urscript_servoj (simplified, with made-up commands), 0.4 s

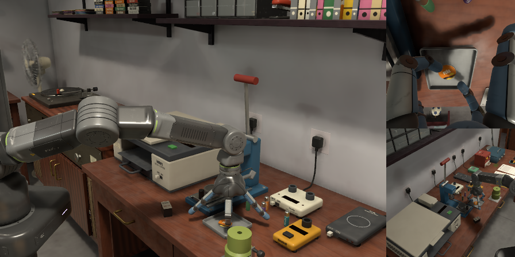R joints 6 65 45 57 137 -71 -58, 644 160 27, 1 0 -100, 0 -100 0, 46, tips 0 -31 133, 111 0 132, 0 31 133, -115 0 129. Camera 685 -825 617, -14 94 -30, 99 15 -1
servoj([0.1114, 1.1345, 0.7809, 1.0030, 2.3964, -1.2393, -1.0087])
rq_move(176)
set_thumb([0.000, -0.031, 0.133])
set_index([0.111, 0.000, 0.132])
set_middle([0.000, 0.031, 0.133])
set_ring([-0.115, 0.000, 0.129])

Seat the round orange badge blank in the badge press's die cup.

servoj([0.1173, 1.1322, 0.7807, 1.0229, 2.3969, -1.2318, -1.0008])
set_index([0.115, 0.000, 0.128])
set_middle([0.000, 0.032, 0.133])
set_ring([-0.114, 0.000, 0.129])
